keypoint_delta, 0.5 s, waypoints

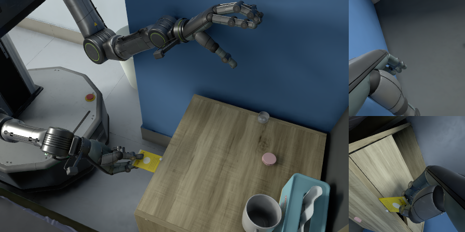R -115 853 488, 99 0 15, 1 100 -5, 0, tips 18 43 148, 28 60 149, 8 60 149, -12 49 70, -26 48 64. L 161 491 601, 83 20 -52, -19 98 8, 114, tips 18 13 147, 25 -124 148, 5 -125 149, -15 -125 145, -33 -123 122. Camera 842, 0 79 61, 100 0 0

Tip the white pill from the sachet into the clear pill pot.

R499497500499500500499500501t500505499i499497499m499497499r501499500l501500500 L500500500t500500500i500500500m500500500
